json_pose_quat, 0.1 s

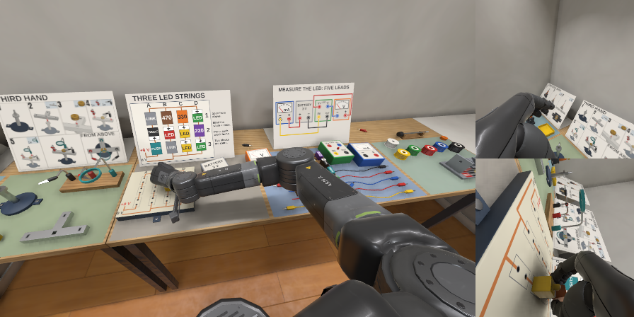R 605 8 42, 69 -21 -69, 49 84 24, 10, tips 3 35 122, 23 56 124, 7 64 127, -10 44 55, -22 42 51. L 433 370 441, 77 -22 -60, -50 -79 -35, 96, tips 15 12 123, 21 -106 124, 4 -106 125, -13 -107 122, -28 -104 102. Base. Head -25 40. Camera 98 -34 560, 65 -33 -68, -43 -90 3
{"right": {"position": [0.605, 0.008, 0.042], "rotation": [0.395, 0.283, 0.874, 0.007], "gripper": 0.010, "thumb": [0.003, 0.035, 0.122], "index": [0.023, 0.056, 0.124], "middle": [0.007, 0.064, 0.127], "ring": [-0.010, 0.044, 0.055], "little": [-0.022, 0.042, 0.051]}, "left": {"position": [0.433, 0.370, 0.441], "rotation": [0.037, -0.835, 0.320, -0.447], "gripper": 0.096, "thumb": [0.015, 0.012, 0.123], "index": [0.021, -0.106, 0.124], "middle": [0.004, -0.106, 0.125], "ring": [-0.013, -0.107, 0.122], "little": [-0.028, -0.104, 0.102]}, "base": [0.000, 0.000, 0.000], "head": [-0.444, 0.699]}

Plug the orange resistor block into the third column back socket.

{"right": {"position": [0.606, 0.006, 0.042], "rotation": [0.384, 0.240, 0.891, -0.010], "gripper": 0.000, "thumb": [0.005, 0.042, 0.120], "index": [0.023, 0.054, 0.122], "middle": [0.007, 0.058, 0.125]}, "left": {"position": [0.434, 0.370, 0.440], "rotation": [0.037, -0.835, 0.320, -0.446]}, "head": [-0.442, 0.697]}
